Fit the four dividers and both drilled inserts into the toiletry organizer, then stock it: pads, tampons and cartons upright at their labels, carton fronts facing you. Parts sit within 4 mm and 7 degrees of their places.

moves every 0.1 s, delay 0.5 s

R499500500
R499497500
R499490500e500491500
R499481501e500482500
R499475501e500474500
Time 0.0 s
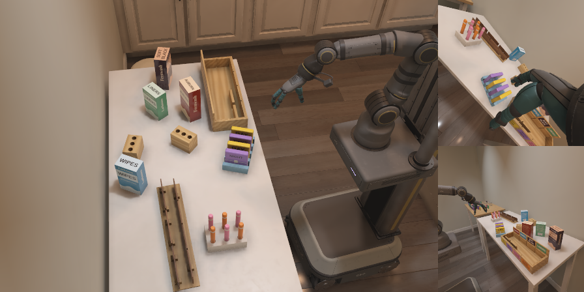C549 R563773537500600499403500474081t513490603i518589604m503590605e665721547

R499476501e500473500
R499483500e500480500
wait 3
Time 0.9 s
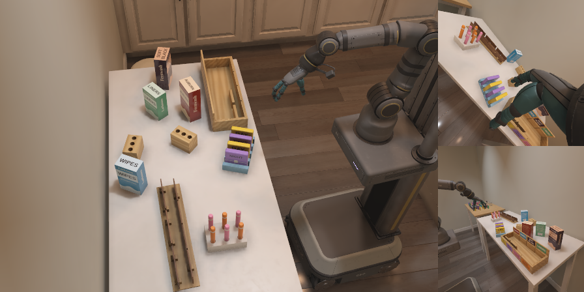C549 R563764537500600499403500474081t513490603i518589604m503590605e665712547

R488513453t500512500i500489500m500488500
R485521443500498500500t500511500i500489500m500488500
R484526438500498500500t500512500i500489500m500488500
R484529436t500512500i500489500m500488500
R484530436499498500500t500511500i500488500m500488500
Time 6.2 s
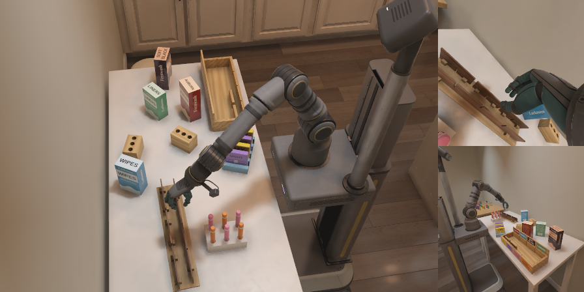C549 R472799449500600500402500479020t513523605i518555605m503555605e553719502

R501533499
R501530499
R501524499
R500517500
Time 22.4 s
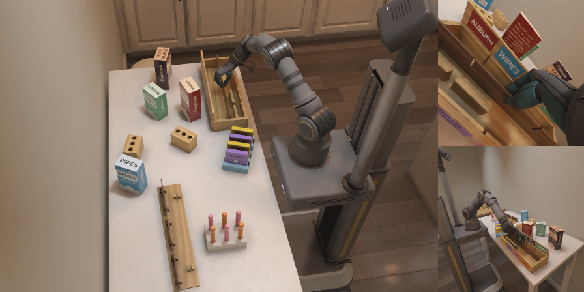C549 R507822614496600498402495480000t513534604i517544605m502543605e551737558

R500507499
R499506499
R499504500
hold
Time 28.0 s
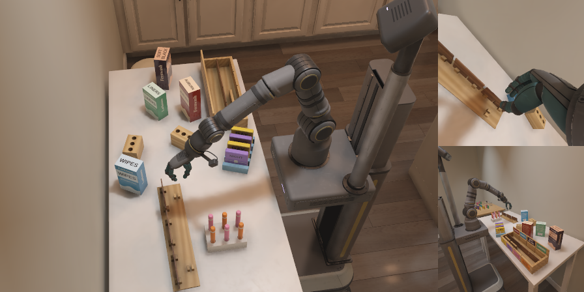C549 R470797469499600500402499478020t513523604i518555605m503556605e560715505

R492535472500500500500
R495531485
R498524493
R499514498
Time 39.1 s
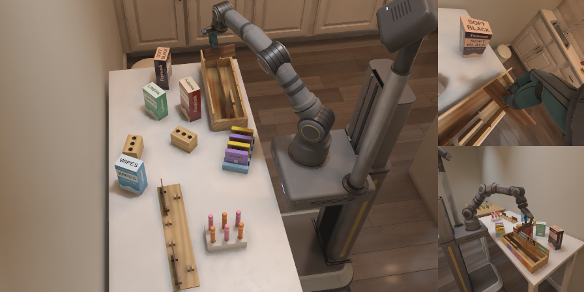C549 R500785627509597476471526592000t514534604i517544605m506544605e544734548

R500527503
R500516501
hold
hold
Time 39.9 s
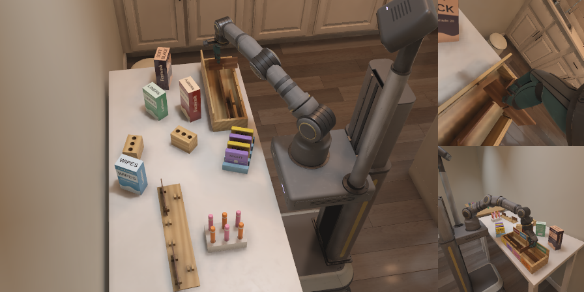C549 R503812640507596474481527594000t514534604i517544605m506544605e542748558

R496500498
R494501498
R493501497
R493501497
R493501497500500501500
R494502498
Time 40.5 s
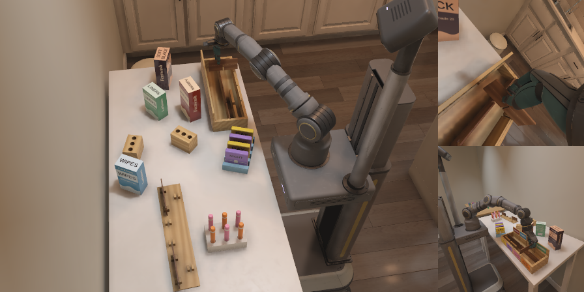C549 R502812640506596474481526594000t514534604i517544605m506544605e542748558

R494503499
R496504500
R498504501
R499504502
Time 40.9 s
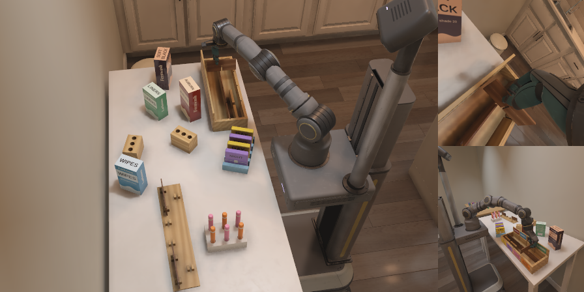C549 R500812639506596474481526595000t514534604i517544605m506544605e541749558

R500503502
R499503502
R499503501
R499503501
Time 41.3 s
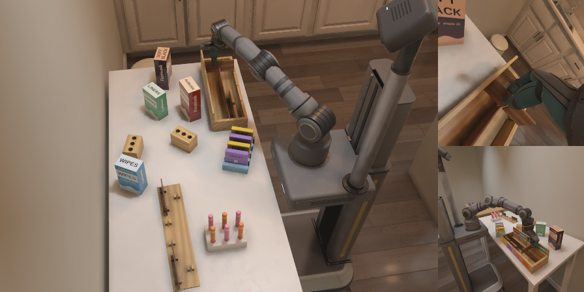C549 R499813638506596474480526594000t514534604i517544605m506544605e541750558

R500502501501500500500
R500502499505500500500
R500501497509500501500
R500500494512500502500e489479474
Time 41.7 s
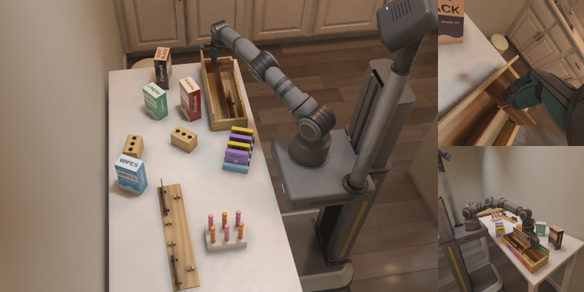C549 R499814639506596474480526594000t514534604i517544605m506544605e541751559

R500500493513500502500e490480474
Re492488481
R500500497
hold
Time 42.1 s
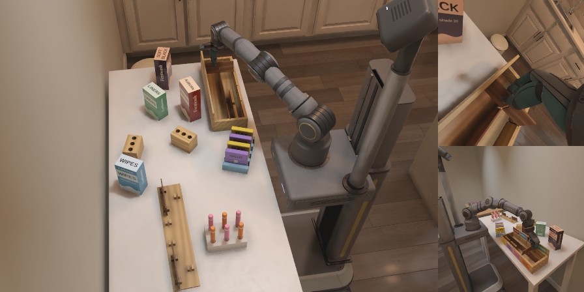C549 R498816640505597477480524595000t514534604i517544605m506544605e540750557

hold
hold
hold
hold
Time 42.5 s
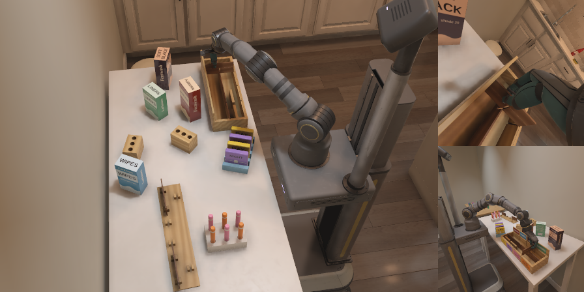C549 R499816638503599489480512597000t514534604i517544605m506544605e537745550

R500500498
hold
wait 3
R500500499503500500500
R500501498506500501500
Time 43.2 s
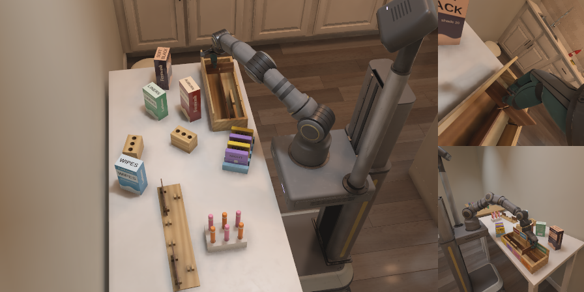C549 R499816638503599489480511597000t514534604i517544605m506544605e537745550

R501502496510499502500
R501502494512499502500
R501503494510500502500
R500504496
R500506498
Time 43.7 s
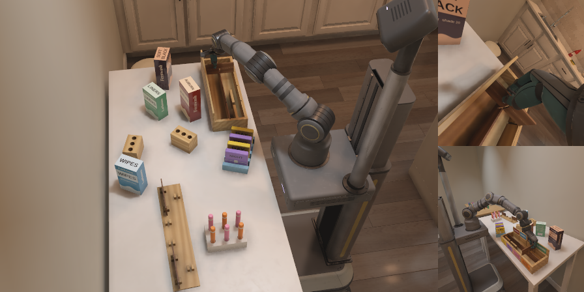C549 R499816638503600491480510598000t514534604i517544605m506544605e537744549

R499507500501500500500
R499506500
R499506500
R499505500
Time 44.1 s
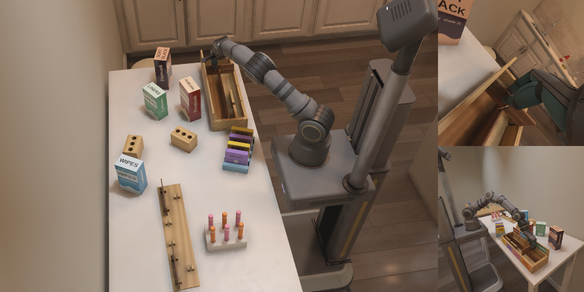C549 R499817637501600502480498598000t514534604i517544605m506544605e535741543

R499506500
R500504500
R500503499
hold
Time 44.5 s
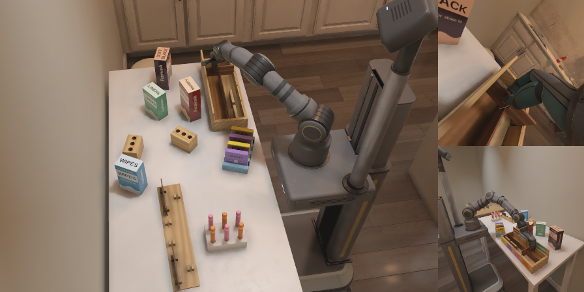C549 R499819637501600504480496598000t514534604i517544605m506544605e535742544

R501501498
hold
R500502499
R500504500
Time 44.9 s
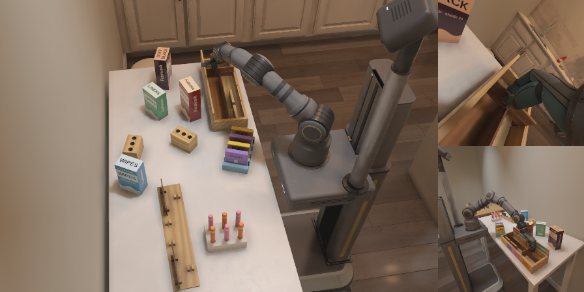C549 R499821637501600504480496598000t514534604i517544605m506544605e535743544

R500506500
R500507500
R499507500
R499506499
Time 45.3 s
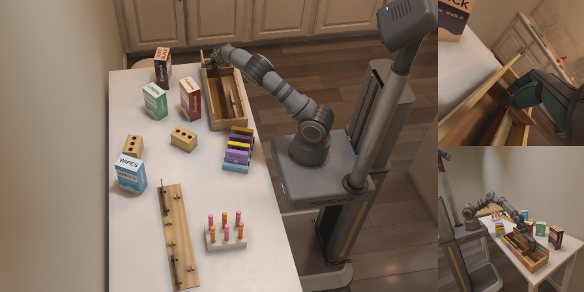C549 R499821637501600504480496598000t514534604i517544605m506544605e535743544

R500506500
R500506500
R500507500
R500507500
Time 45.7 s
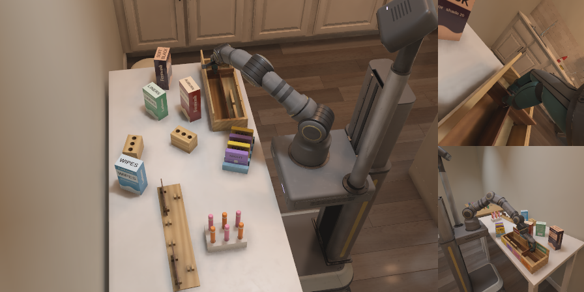C549 R499823637501600504480496598000t514534604i517544605m506544605e534744544

R500507499
R500505499
hold
hold
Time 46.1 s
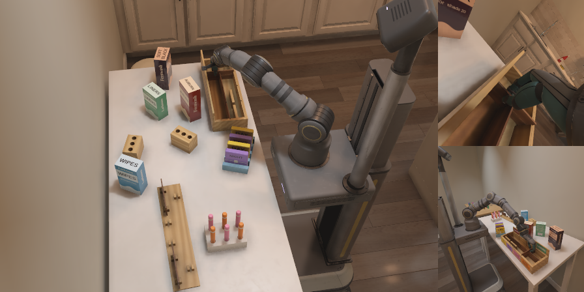C549 R499825637501600504480496598000t514534604i517544605m506544605e534745545

Rt505529484i499481490m498489494
Rt502515494i499490496m499495497
Rt500499500i501500500m499500500
Ri500501500m500501500
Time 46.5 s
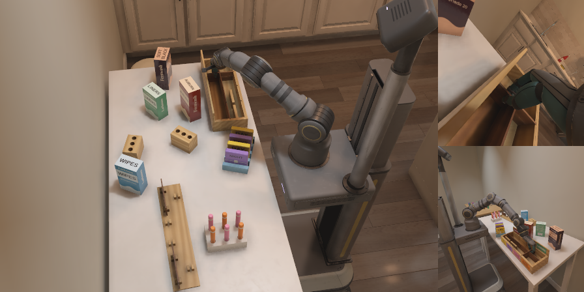C549 R499827637501600504480496598000t514534604i517544605m506544605e533746545

Rt500498500i500501500m501501500
Rt500498500i500502500m501502500
Rt500497500i500503500m501503500
Rt500492500i500509500m500509500
Rt499493500
Ri500506500m498506500
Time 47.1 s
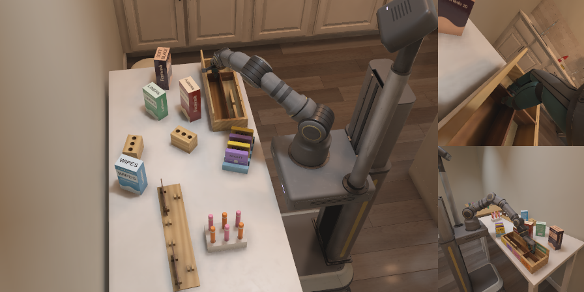C549 R499827636501600504480496598002t514532604i517547605m506546605e533746545

Rt499497500i500502500
hold
Rm498500500
hold
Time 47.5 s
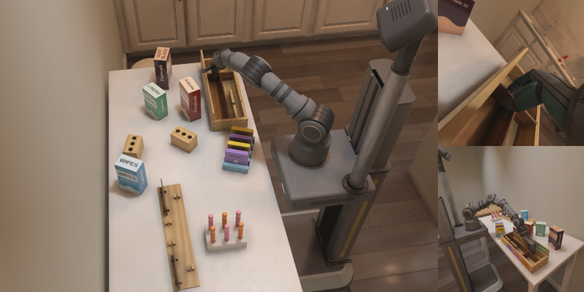C549 R499828636501600504480496598015t514526604i518554605m507553605e533746545

hold
R500487500
R499473499
R499457497
R497448493500499500500
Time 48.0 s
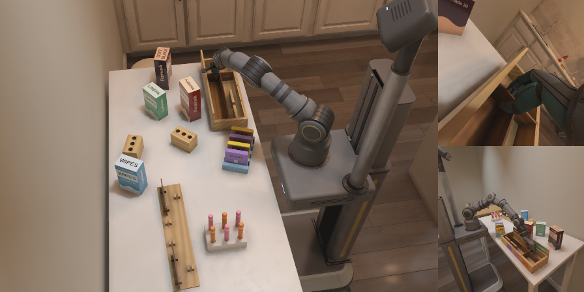C549 R499828636501600504480496598020t513523604i518556605m504556605e533746545

R494444484500497500500
R490444474500494500500
R484449461500491500500
R480455452499489500500
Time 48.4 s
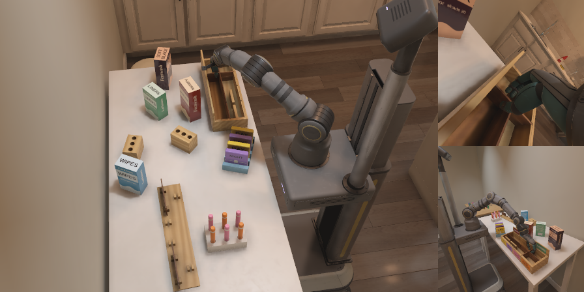C549 R499821636501600504480496598020t513523604i518556605m503556605e535742544

R477464444499488499500
R476471439499487499500
R476478436499487499500
R475482435499486500500
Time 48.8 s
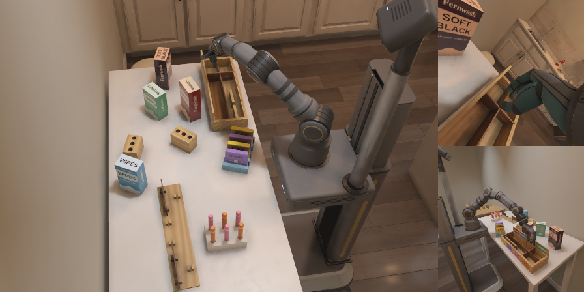C549 R496803629500600504475496597020t513523604i518556605m503556605e539732536

R475486434499486500500
R476489433499486500500
R476492432499486500500
R477493432500486500500
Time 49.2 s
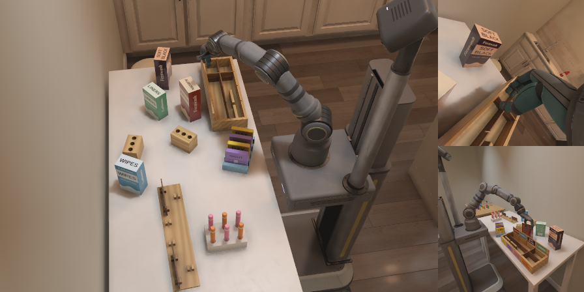C549 R489792610500600504461497592020t513523604i518556605m503556605e544724524

R478495432500485500500
R479496431499485499500
R481497431499485499500
R481498430499485499500
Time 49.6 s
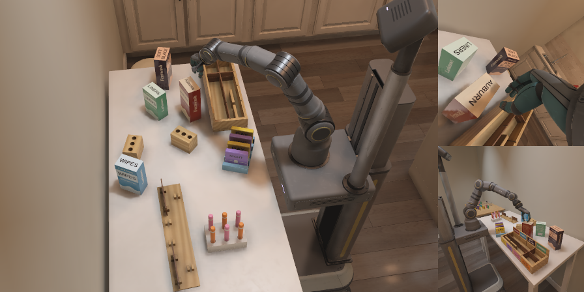C549 R481788589499600503447497585020t513523604i518556605m503556605e551718515

R483498430499485500500
R484499430499485500500
R485499430499485500500
R487500430499486500500
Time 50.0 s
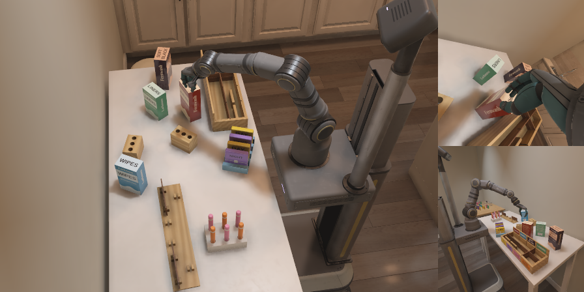C549 R474787566499600503434497575020t513523604i518556605m503556605e557716508

R488500430499486500500
R490500429499486500500e506502485
R491500429499485500500
R493500428500485499500
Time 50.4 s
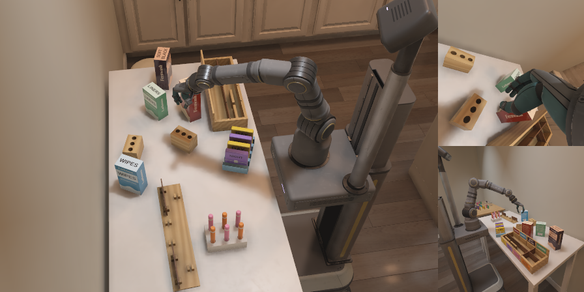C549 R469786543499600502422498563020t513523604i518556605m503556605e562715504

R494500429500485499500
R496501429500485499500
R497501429499485500500
R498502429499485500500
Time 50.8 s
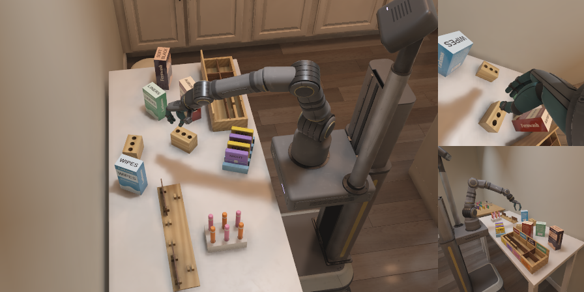C549 R465786520499600501413498550020t513523604i518556605m503556605e564715500

R499502429499485500500
R500504428499485500500
R502505429499486500500
R503506429499486500500
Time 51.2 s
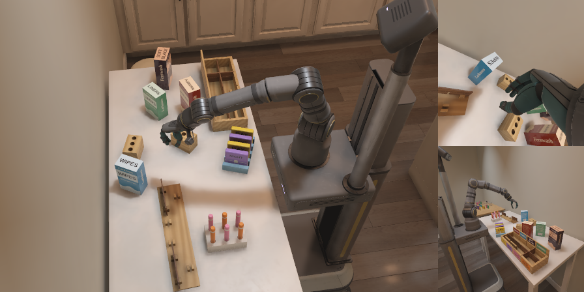C549 R464787496499600502406499534020t513523604i518556605m503556605e564716495

R504508429499486499500
R504510430499485499500
R504514431499486499500
R505517432499486500500
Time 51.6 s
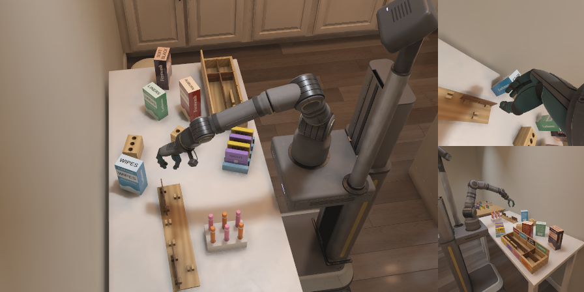C549 R464788473499600501402499518020t513523604i518556605m503556605e563719489

R506522433500486500500
R506526436499487500500
R505534442499488500500
R504540450499490500500
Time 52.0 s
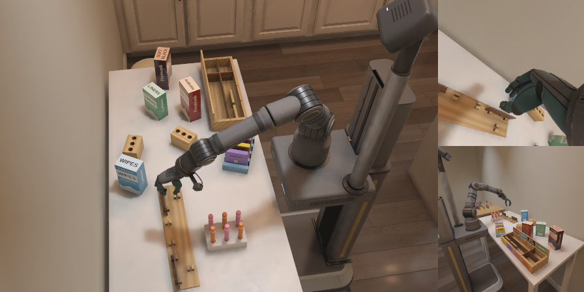C549 R465790452500600501400500504020t513523604i518556605m503556605e562722484

R503542463499492500500
R503541476499495500500
R501534488499497500500
R501526495
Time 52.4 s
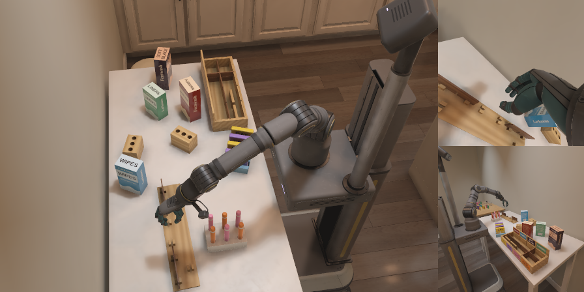C549 R467799428500600500401500487020t513523604i518556605m503556605e557732474

R500515499
hold
hold
hold
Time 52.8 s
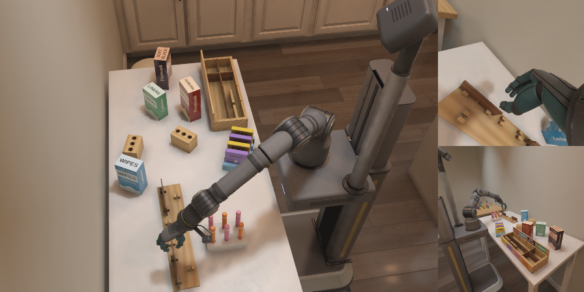C549 R468812418500600500402500480020t513523604i518556605m503556605e554740469

hold
hold
hold
R500499502
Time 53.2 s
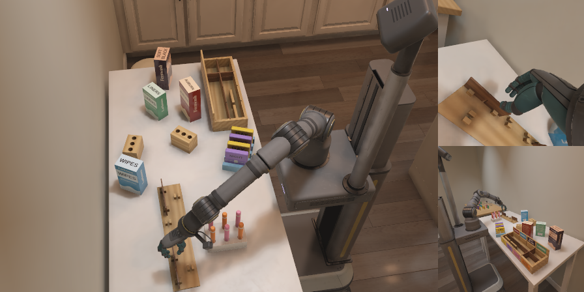C549 R468816417500600500402500479020t513523604i518556605m503556605e553742468

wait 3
R500508502
R500517502
R500523502
R500523501
R500519501
R500516501
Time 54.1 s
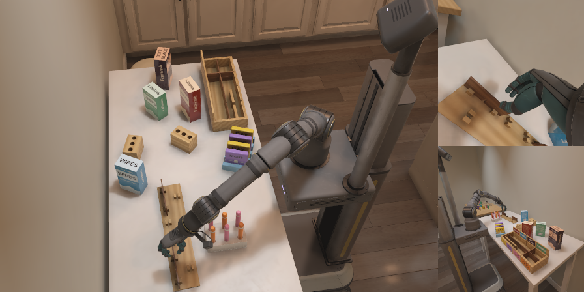C549 R468816417500600500402500479020t513523604i518556605m503556605e553742468

R500511501
R500508501
hold
hold
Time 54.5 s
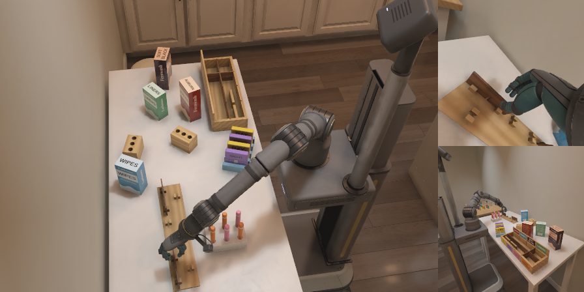C549 R468823418500600500402500479020t513523604i518556605m503556605e553745467

hold
hold
Rt500504500i500495500m500495500
hold
